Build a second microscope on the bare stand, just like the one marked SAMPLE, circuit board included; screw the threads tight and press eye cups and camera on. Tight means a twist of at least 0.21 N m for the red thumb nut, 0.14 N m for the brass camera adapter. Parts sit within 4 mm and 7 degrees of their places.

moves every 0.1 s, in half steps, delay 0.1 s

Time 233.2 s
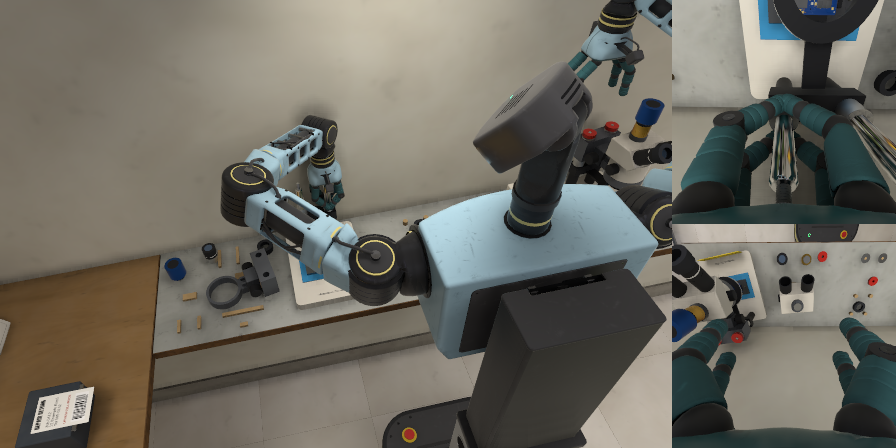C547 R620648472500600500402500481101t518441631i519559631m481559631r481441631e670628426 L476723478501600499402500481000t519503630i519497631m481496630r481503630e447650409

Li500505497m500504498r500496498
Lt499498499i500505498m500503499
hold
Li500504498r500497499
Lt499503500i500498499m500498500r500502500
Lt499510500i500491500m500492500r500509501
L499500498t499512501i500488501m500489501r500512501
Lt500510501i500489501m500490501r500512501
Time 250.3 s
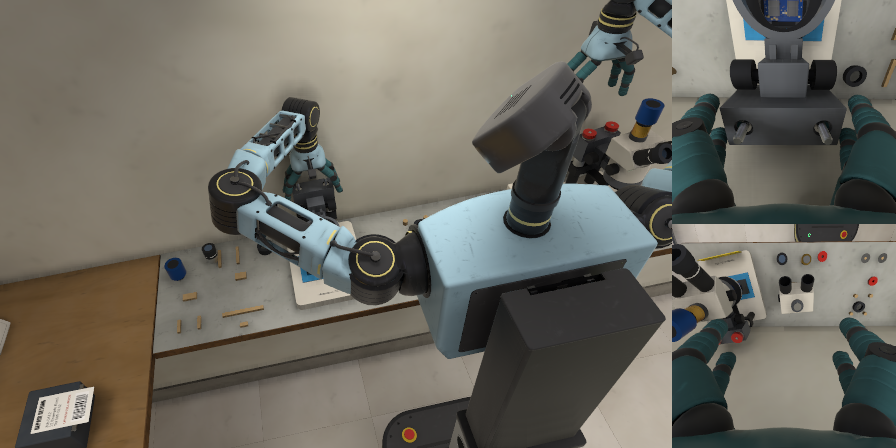C547 R620648472500600500402500481101t518441631i519559631m481559631r481441631e670628426 L468709476500600499402500481112t519566631i519433631m481434631r481566632e443648403

L501464497
L504452494
L513446483e499480492
L525450465r500500499e496478482
L546464440
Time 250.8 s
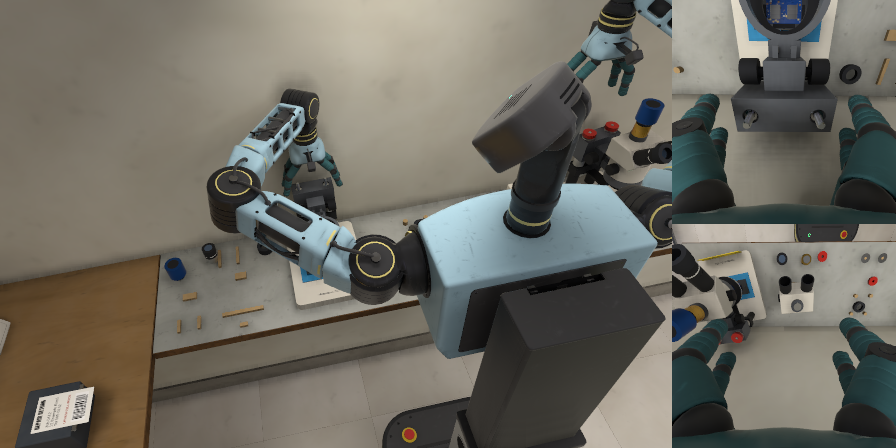C547 R620648472500600499402500481101t518441631i519559631m481559631r481441631e670628426 L468702475500600499402500481112t519566631i519433631m481434631r481566632e443647403

L563480421t500494500i500507500m500507500r500494499
L579496409500500500500t500488500i500513500m500513500r500488500
L588508403t500488500i500512500m500512500r500488500
L594518403t500489500i500512500m500512500r500488500
L596526407t500489500i500512500m500512500r500489500e497498492
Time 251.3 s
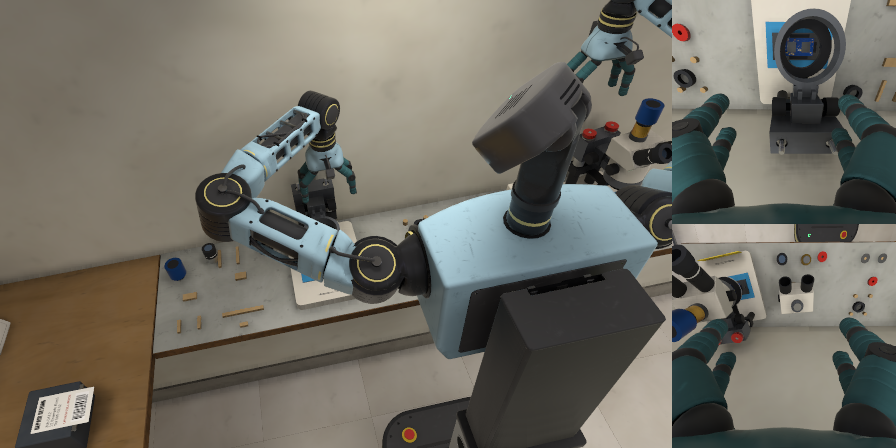C547 R620648472500600499402500481101t518441631i519559631m481559631r481441631e670628426 L481698461499600500402499481096t519555631i519444631m481444631r481556631e440645396

L600534412t500489495i500512495m500512495r500488496
L601540416t500489489i500512489m500512489r500488490
L602546419t500484482i500517482m500517482r500484483
L604550423499500498500t500486485i500514485m500514485r500486484
L605556431t500490489i500511488m500511488r500489487
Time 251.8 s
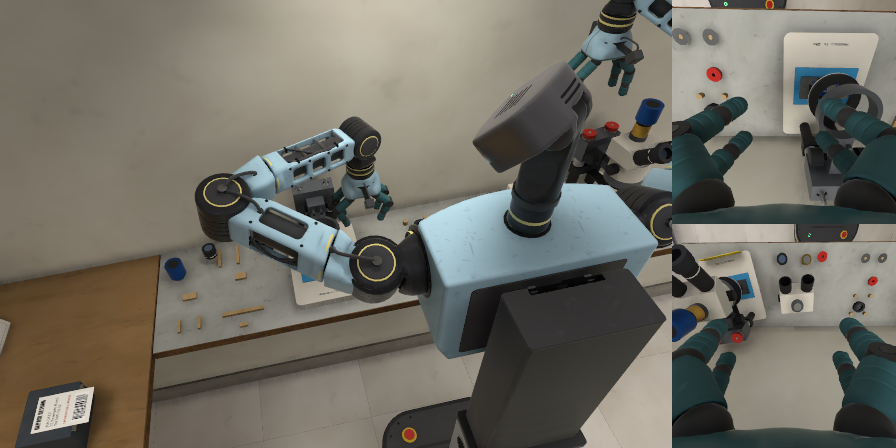C547 R620648472500600499402500481101t518441631i519559631m481559631r481441631e670628426 L498704445499600500402499481063t519539624i519461625m481461625r481540625e441645397

L606562440t500496496i500507493m500507493r500492492e546494577
L605570449t500497498i500502497m500502497r500497497e561502590
L603578456t500498499i500502498m500502498r500497498
L598588466t500495497i500506497m500506497r500493497
L594596476t500499499i500501499m500501499r500499499
